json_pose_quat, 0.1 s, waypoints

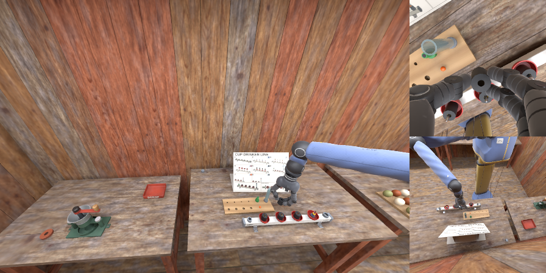R 555 -599 146, 0 0 -100, -70 -72 0, 21, tips 0 -20 176, 15 24 178, -15 23 178. Base. Camera 143 -32 888, 85 -20 -50, -23 -97 -1
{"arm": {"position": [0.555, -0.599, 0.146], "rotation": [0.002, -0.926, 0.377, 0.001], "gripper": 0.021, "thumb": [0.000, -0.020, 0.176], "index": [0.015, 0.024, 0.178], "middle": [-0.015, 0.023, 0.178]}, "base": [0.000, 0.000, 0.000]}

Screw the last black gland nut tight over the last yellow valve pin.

{"arm": {"position": [0.502, -0.682, 0.161], "rotation": [0.000, -0.969, 0.247, 0.001], "gripper": 0.007, "thumb": [0.000, -0.016, 0.174], "index": [0.015, 0.019, 0.177], "middle": [-0.015, 0.019, 0.177]}}
